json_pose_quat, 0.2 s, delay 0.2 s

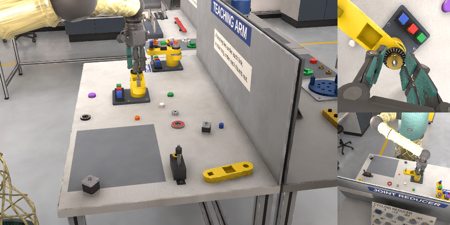R 724 191 138, 0 0 -100, -44 90 0, 39. Base. Camera 699 -1199 652, 9 88 -47, 99 -12 -2
{"arm": {"position": [0.724, 0.191, 0.138], "rotation": [0.001, 0.226, -0.974, -0.002], "gripper": 0.039}, "base": [0.000, 0.000, 0.000]}

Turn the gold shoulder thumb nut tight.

{"arm": {"position": [0.723, 0.191, 0.139], "gripper": 0.021}}
